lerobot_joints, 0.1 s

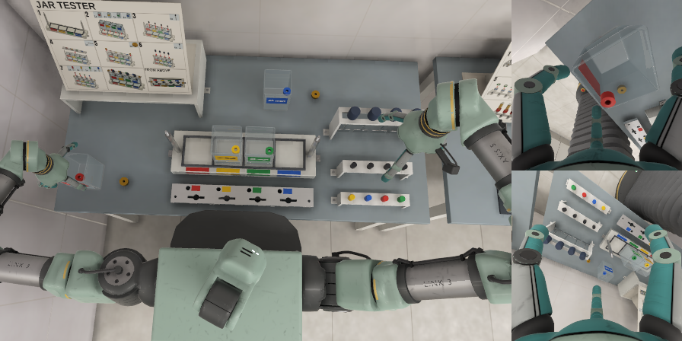R joints -2 135 10 113 -73 94 86, 344 -376 472, 0 0 -100, 0 100 0, 142, tips 0 -82 147, 71 41 147, -71 41 147. L joints 74 91 -95 105 -119 83 -12, 323 544 137, -1 0 -100, 100 -5 -1, 124, tips 0 106 132, 45 -26 146, -45 -26 147. Torso joints 418. Base. Camera 80 -44 1283, 24 0 -97, 3 -100 0
{"right_j1.pos": -2.2, "right_j2.pos": 135.3, "right_j3.pos": 10.4, "right_j4.pos": 113.4, "right_j5.pos": -73.5, "right_j6.pos": 93.7, "right_j7.pos": 85.8, "right_grip.pos": 100, "right_thumb_x.pos": 0.0, "right_thumb_y.pos": -81.8, "right_thumb_z.pos": 146.7, "right_index_x.pos": 70.7, "right_index_y.pos": 40.8, "right_index_z.pos": 146.7, "right_middle_x.pos": -70.7, "right_middle_y.pos": 40.8, "right_middle_z.pos": 146.7, "left_j1.pos": 74.0, "left_j2.pos": 90.7, "left_j3.pos": -94.8, "left_j4.pos": 104.7, "left_j5.pos": -118.9, "left_j6.pos": 83.1, "left_j7.pos": -11.6, "left_grip.pos": 87, "left_thumb_x.pos": 0.0, "left_thumb_y.pos": 105.5, "left_thumb_z.pos": 132.3, "left_index_x.pos": 45.2, "left_index_y.pos": -26.1, "left_index_z.pos": 146.5, "left_middle_x.pos": -45.4, "left_middle_y.pos": -26.5, "left_middle_z.pos": 146.7, "t1.pos": 417.7, "forward.pos": 0.0, "left.pos": 0.0, "turn_left.pos": 0.0}

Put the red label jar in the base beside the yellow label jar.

{"right_j1.pos": -2.1, "right_j2.pos": 135.3, "right_j3.pos": 10.4, "right_j4.pos": 113.5, "right_j5.pos": -73.5, "right_j6.pos": 93.7, "right_j7.pos": 85.8, "right_grip.pos": 100, "right_thumb_x.pos": 0.0, "right_thumb_y.pos": -81.8, "right_thumb_z.pos": 146.7, "right_index_x.pos": 70.7, "right_index_y.pos": 40.8, "right_index_z.pos": 146.8, "right_middle_x.pos": -70.7, "right_middle_y.pos": 40.8, "right_middle_z.pos": 146.8, "left_j1.pos": 72.9, "left_j2.pos": 90.4, "left_j3.pos": -95.5, "left_j4.pos": 104.5, "left_j5.pos": -118.6, "left_j6.pos": 80.7, "left_j7.pos": -10.5, "left_grip.pos": 87, "left_thumb_x.pos": 0.0, "left_thumb_y.pos": 105.6, "left_thumb_z.pos": 132.1, "left_index_x.pos": 45.8, "left_index_y.pos": -26.4, "left_index_z.pos": 145.8, "left_middle_x.pos": -46.0, "left_middle_y.pos": -26.1, "left_middle_z.pos": 147.1, "t1.pos": 417.7, "forward.pos": 0.0, "left.pos": -0.1, "turn_left.pos": 0.0}
